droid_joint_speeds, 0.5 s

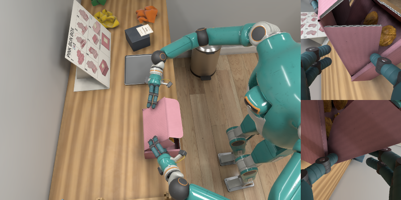R joints 54 50 -27 92 106 -48 -64, 585 -85 113, 32 88 -34, -13 40 91, 47, tips 0 -31 145, 12 33 146, -12 33 147. L joints 63 56 -34 84 120 -60 -35, 576 114 120, 15 -88 -45, -49 33 -81, 64, tips 0 41 146, 12 -40 147, -12 -40 147. Torso joints 447. Base. Camera 622 529 1115, -4 -54 -84, -99 15 -5

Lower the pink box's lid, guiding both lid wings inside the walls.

[0.01, 0.00, 0.00, 0.00, -0.01, 0.00, 0.00, 0.47, 0.000, -0.008, 0.000, 0.000, 0.000, 0.000, 0.000, 0.000, 0.000, -0.16, -0.03, 0.09, 0.05, 0.06, 0.09, -0.45, 0.47, 0.000, 0.007, 0.000, 0.000, 0.000, 0.000, 0.000, 0.000, 0.000, -0.002, 0.000, 0.000, 0.000]
